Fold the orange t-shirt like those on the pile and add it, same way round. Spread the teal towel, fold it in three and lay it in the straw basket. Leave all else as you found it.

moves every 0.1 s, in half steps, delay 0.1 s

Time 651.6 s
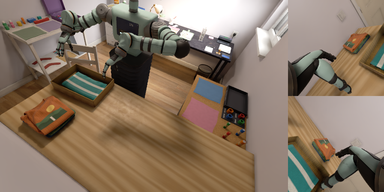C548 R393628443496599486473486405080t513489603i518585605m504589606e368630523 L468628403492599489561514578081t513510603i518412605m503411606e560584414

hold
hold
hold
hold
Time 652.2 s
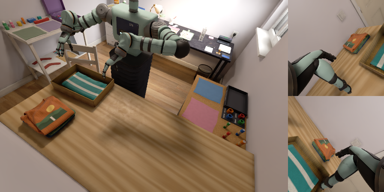C548 R393628443496599486473486405080t513489603i518585605m504589606e368630523 L468628403492599489561514578081t513510603i518413605m503411606e560584414

done
